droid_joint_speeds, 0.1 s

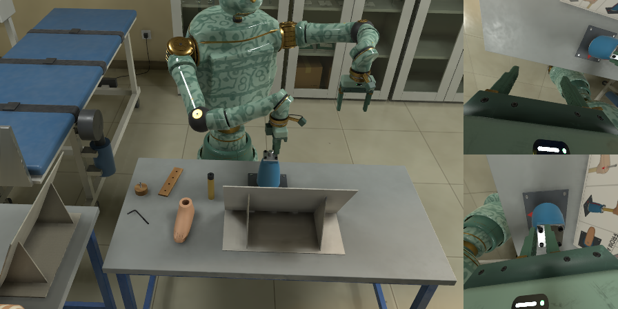R joints 73 8 -65 90 116 -139 -129, 479 -7 905, 0 0 -100, 96 -28 0, 17. L joints 118 44 -97 88 142 -118 58, 541 261 1063, 1 0 -100, -43 -90 0, 85. Torso joints 284. Base. Camera 1544 -666 1868, -71 32 -62, 40 92 1

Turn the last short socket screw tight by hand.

[-0.01, 0.01, 0.00, -0.01, -0.01, 0.01, 0.02, 1.00, 0.00, -0.01, 0.00, -0.01, 0.00, 0.00, 0.00, 0.23, 0.000, 0.000, 0.000, 0.00]
